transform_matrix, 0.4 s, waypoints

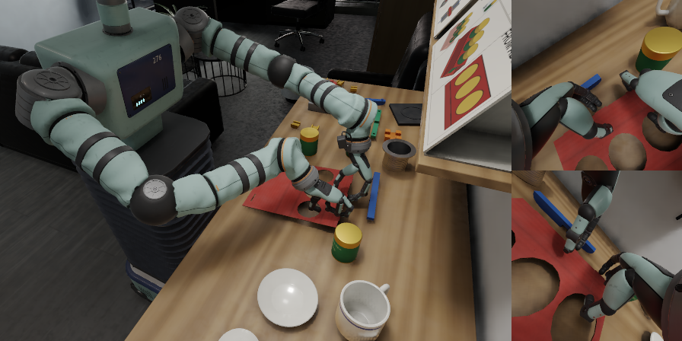R 619 -14 23, 11 1 -99, 99 5 11, 28, tips 13 12 91, 13 68 91, 5 37 55. L 632 58 43, -42 -33 -84, -89 -4 46, 36, tips 13 -15 104, 18 -63 105, 3 -63 105. Base. Camera 713 -519 606, -38 65 -66, 88 46 -5
right matrix: -0.047 0.993 0.107 0.619 0.999 0.046 0.008 -0.014 0.003 0.107 -0.994 0.023; gripper: 0.028; thumb: 0.013 0.012 0.091; index: 0.013 0.068 0.091; middle: 0.005 0.037 0.055
left matrix: 0.184 -0.889 -0.420 0.632 -0.943 -0.039 -0.332 0.058 0.278 0.457 -0.845 0.043; gripper: 0.036; thumb: 0.013 -0.015 0.104; index: 0.018 -0.063 0.105; middle: 0.003 -0.063 0.105
base: 0.000 0.000 0.000

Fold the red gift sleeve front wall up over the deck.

right matrix: -0.047 0.985 0.167 0.617 0.999 0.046 0.012 -0.014 0.005 0.167 -0.986 0.037; gripper: 0.013; thumb: 0.013 0.016 0.090; index: 0.014 0.063 0.090; middle: 0.005 0.037 0.054
left matrix: 0.185 -0.889 -0.419 0.615 -0.943 -0.039 -0.332 0.058 0.278 0.457 -0.845 0.038; index: 0.018 -0.064 0.105; middle: 0.004 -0.063 0.105
